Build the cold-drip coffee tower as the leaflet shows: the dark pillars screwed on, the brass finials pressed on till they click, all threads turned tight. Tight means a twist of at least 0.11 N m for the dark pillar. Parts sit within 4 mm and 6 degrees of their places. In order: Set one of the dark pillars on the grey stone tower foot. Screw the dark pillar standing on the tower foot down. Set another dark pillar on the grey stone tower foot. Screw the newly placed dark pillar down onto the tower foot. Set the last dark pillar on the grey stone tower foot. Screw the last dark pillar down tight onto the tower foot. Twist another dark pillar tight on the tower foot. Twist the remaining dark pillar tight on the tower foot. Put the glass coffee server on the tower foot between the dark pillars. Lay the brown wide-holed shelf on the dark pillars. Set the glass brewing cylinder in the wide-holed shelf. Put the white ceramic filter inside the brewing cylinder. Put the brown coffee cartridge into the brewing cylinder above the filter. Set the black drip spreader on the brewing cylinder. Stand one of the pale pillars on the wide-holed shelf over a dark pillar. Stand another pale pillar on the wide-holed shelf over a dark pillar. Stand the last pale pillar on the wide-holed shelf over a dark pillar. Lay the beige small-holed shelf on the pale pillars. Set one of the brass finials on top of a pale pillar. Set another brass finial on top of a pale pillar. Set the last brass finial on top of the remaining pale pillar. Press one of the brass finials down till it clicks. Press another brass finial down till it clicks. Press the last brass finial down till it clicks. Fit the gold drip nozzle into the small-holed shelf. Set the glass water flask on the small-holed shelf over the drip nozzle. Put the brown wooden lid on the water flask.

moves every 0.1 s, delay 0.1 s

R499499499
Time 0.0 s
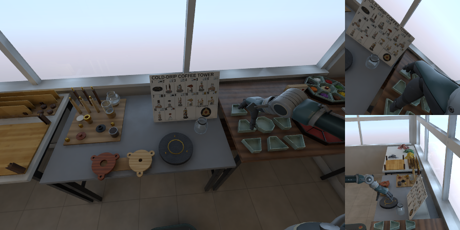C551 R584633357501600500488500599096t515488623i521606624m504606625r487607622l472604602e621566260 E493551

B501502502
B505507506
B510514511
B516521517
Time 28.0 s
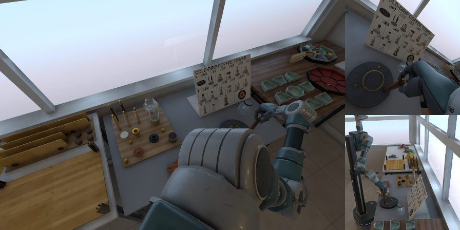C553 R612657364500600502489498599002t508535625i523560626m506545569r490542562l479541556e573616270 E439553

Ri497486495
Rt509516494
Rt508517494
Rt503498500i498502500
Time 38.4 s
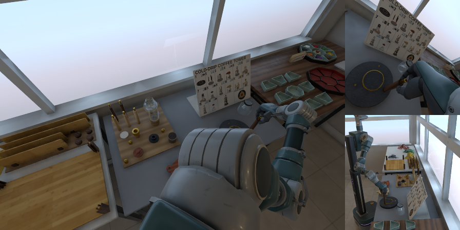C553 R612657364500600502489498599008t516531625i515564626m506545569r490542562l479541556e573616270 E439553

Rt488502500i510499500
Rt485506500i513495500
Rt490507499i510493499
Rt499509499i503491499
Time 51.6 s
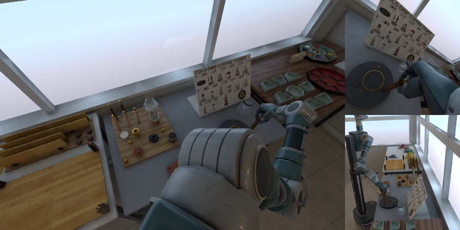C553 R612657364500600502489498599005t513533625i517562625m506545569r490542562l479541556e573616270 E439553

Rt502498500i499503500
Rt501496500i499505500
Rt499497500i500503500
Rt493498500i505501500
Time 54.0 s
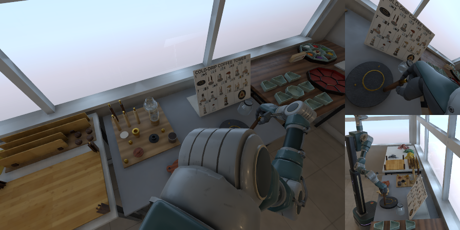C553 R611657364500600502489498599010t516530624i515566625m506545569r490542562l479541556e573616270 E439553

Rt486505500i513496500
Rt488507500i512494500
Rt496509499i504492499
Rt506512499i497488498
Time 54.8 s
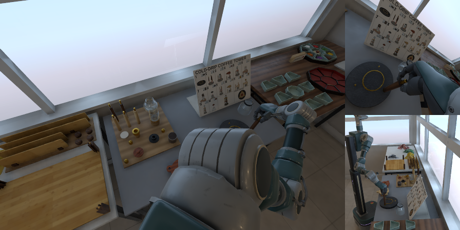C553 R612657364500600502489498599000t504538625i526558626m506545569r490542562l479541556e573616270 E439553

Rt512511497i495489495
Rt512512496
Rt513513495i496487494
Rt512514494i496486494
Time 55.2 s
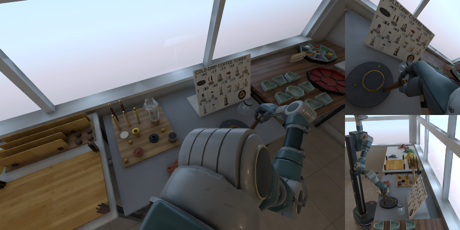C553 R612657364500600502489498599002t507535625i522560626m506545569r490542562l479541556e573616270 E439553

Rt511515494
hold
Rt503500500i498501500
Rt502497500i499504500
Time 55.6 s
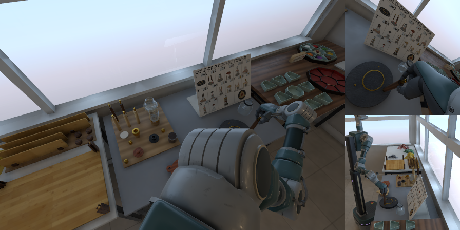C553 R612658364500600502489498599005t515533625i516562625m506545569r490542562l479541556e573616270 E439553

Rt501496500i499505500
Rt498497500i501503500
Rt492499500i507501500
Rt487503500i512497500
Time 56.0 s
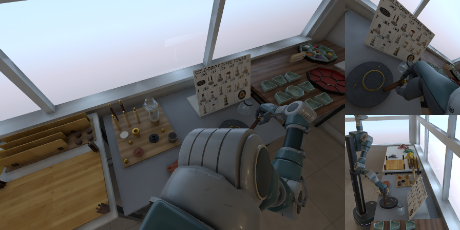C553 R612657364500600502489498599011t516529625i515566625m506545569r490542562l479541556e573616270 E439553

Rt487506500i513494500
Rt493508499i507493499
Rt502511499i500490498
Rt509514498i494486496
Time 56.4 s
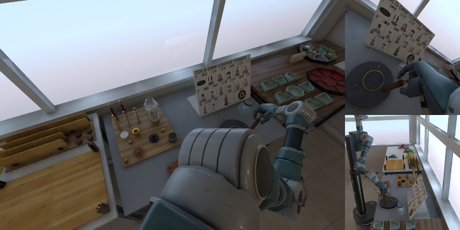C553 R612657364500600502489498599004t502534625i529561625m506545569r490542562l479541556e573616270 E439553

Rt511514498i493486496
Rt512509499i494490497
Rt513509498
Rt513510497
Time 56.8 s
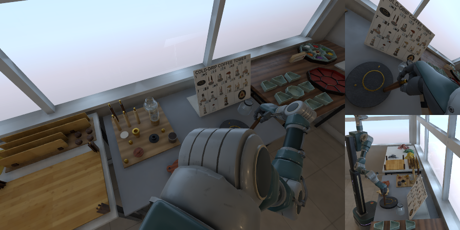C553 R612657364500600502489498599000t504538625i525558625m506545569r490542562l479541556e573616270 E439553

Rt513512496i496489495
Rt512513495i495488494
Rt512514494i495487494
Rt511515494i496486495
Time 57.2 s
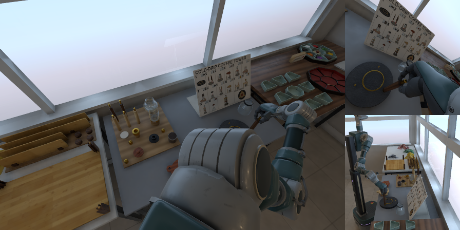C553 R612657364500600502489498599003t509535625i522561625m506545569r490542562l479541556e573616270 E439553

hold
hold
Rt502499500i499502500
Rt501496500i499505500
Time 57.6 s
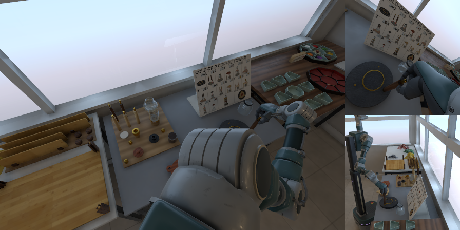C553 R612657364500600502489498599005t516533625i515562625m506545569r490542562l479541556e573616270 E439553

Rt500496500i500505500
Rt495498500i505503500
Rt489501500i510499500
Rt486505500i513495500
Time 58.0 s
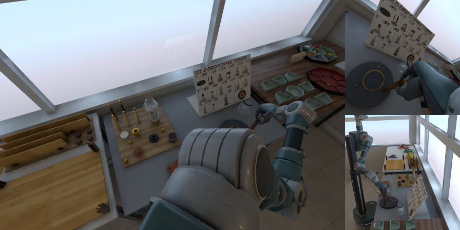C553 R612657364500600502489498599012t515529625i516567625m506545569r490542562l479541556e573616270 E439553

Rt489507500i509493500
Rt498510499i503491499
Rt507513498i496487497
Rt512515497i494485495
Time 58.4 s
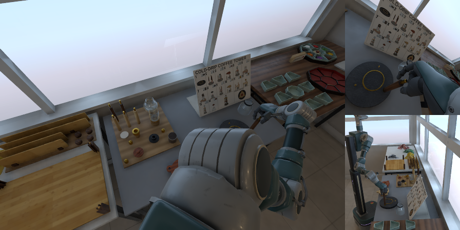C553 R612657364500600502489498599002t502535625i529560625m506545569r490542562l479541556e573616270 E439553

Rt513509499i494489497
Ri494490496
Rt512509498
Rt512511497i495488495
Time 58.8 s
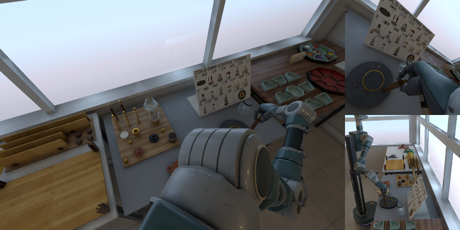C553 R612657364500600502489498599000t505537625i525559626m506545569r490542562l479541556e573616270 E439553

Rt512512495i495488494
Rt512513494i495487494
Rt511515494
Rt510516494
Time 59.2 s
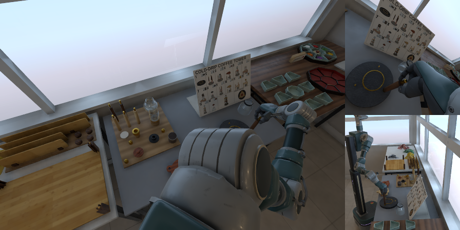C553 R612657364500600502489498599004t510534625i519561625m506545569r490542562l479541556e573616270 E439553

Ri500485495
Rt503500500i498501500
Rt502497500i498504500
Rt501496500i499505500
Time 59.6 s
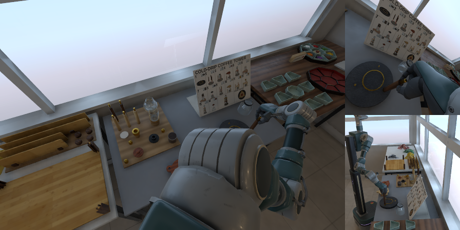C553 R612658364500600502489498599007t515532625i515563625m506545569r490542562l479541556e573616270 E439553

Rt497497500i502503500
Rt491500500i508500500
Rt486504500i512496500
Rt487507500i512494500
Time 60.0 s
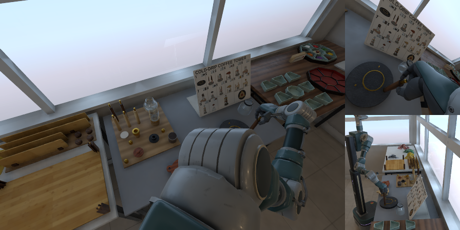C553 R612657364500600502489498599012t513529625i518566625m506545569r490542562l479541556e573616270 E439553

Rt495508499i506493499
Rt504511499i498489498
Rt511514497i494486496
Rt513509499i494489497
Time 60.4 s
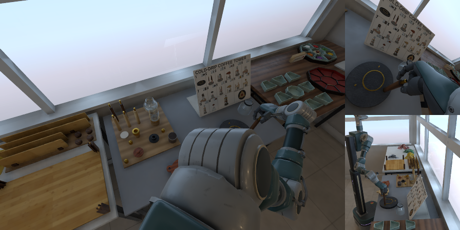C553 R612657364500600502489498599000t503538624i528558625m506545569r490542562l479541556e573616270 E439553

hold
Rt512509498
Rt512510497i495489495
Rt512512496
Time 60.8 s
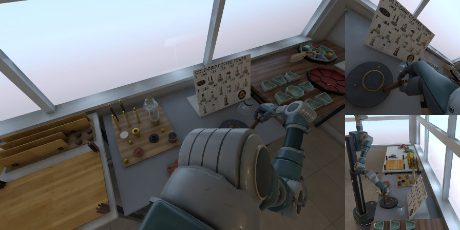C553 R612657364500600502489498599000t506537625i525559626m506545569r490542562l479541556e573616270 E439553

R498500499t513513495i495487494
Ri496487495
Rt511515494
Ri498485495
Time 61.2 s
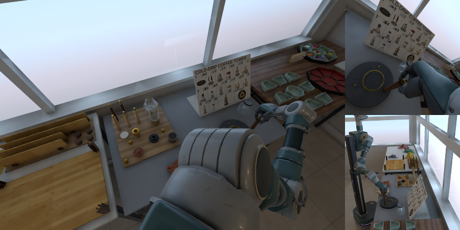C553 R612657364500600502489498599004t511534625i520561625m506545569r490542562l479541556e573616270 E439553

Rt504500500i497501500
Rt504498500i498503500
Rt503496500i499505500
Rt500497499i500503499
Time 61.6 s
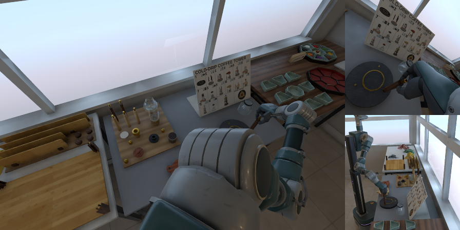C553 R611657364500600502489498599008t515532625i515564626m506545569r490542562l479541556e573616270 E439553

Rt493498500i505502500
Rt487502500i511498500
Rt486506500i513495500
Rt491508500i509493500
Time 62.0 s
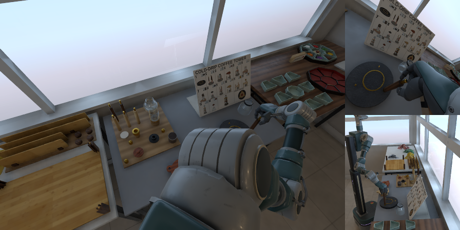C553 R611658364500600502489498599012t510529625i520566625m506545569r490542562l479541556e573616270 E439553

Rt500510499i501490498
Rt508513498i495487497
Rt512515497i493485495
Rt513509499i495490497
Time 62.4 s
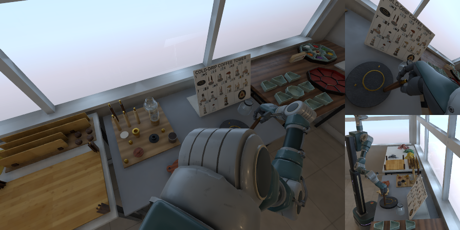C553 R612658364500600502489498599000t503538624i527558625m506545569r490542562l479541556e573616270 E439553

Rt512509498i495490496
Rt513510498
Rt513511496i495489495
Ri495488495
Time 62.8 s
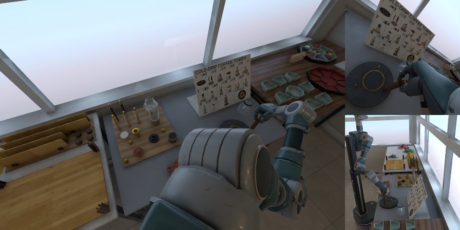C553 R611657364500600502489498599000t507537625i524559626m506545569r490542562l479541556e573616270 E439553

Rt512513495i495487495
hold
Rt510516494i498486495
hold
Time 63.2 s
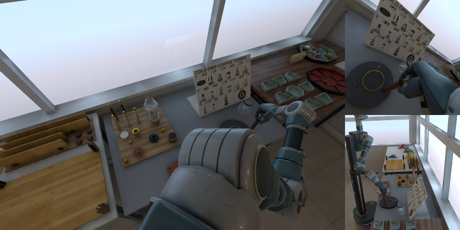C553 R612657364500600502489498599005t512533625i518561626m506545569r490542562l479541556e573616270 E439553

Rt503499499i498502500
Rt502496500i499505500
Rt500496500
Rt496497500i503503500
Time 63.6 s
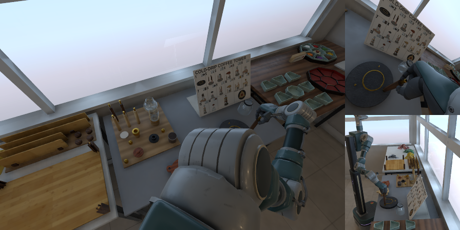C553 R611658364500600502489498599008t516531625i515564626m506545569r490542562l479541556e573616270 E439553

Rt489501500i509500500
Rt486505500i513496500
Rt487507500i511494500
Rt496509499i504492499
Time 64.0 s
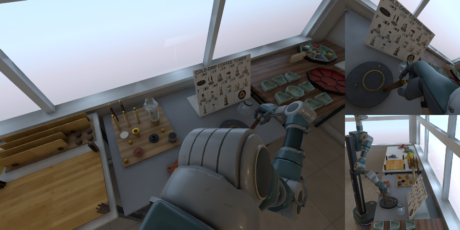C553 R611658364500600502489498599010t507530625i524566626m506545569r490542562l479541556e573616270 E439553

Rt506512498i497488497
Rt512515497i493485495
Rt513509499i494489497
hold
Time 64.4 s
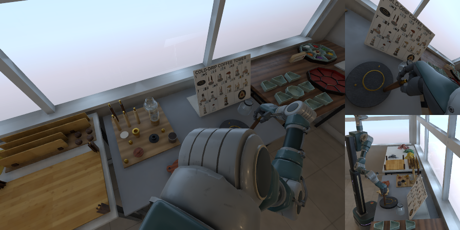C553 R612658364500600502489498599000t504539624i527558625m506545569r490542562l479541556e573616270 E439553

Rt513509498i496490496
Rt512511497i495489495
Rt513512496
Rt513513495i495487494
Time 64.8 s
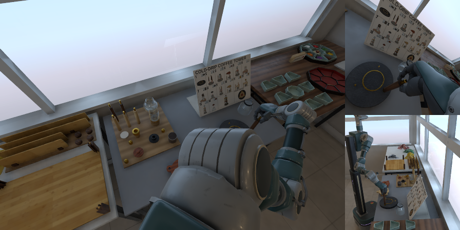C553 R612657364500600502489498599001t506536625i524559626m506545569r490542562l479541556e573616270 E439553

Ri496487495
Rt513515495
Rt513515495i498486495
Rt509514495i499487495
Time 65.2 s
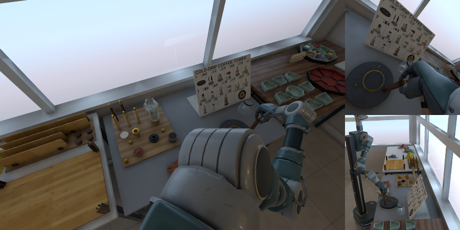C553 R611658364500600502489498599003t507535624i518561625m506545569r490542562l479541556e573616270 E439553

Rt508506498i500493498
Rt507497500i499503500
Rt508494501i499506500
hold
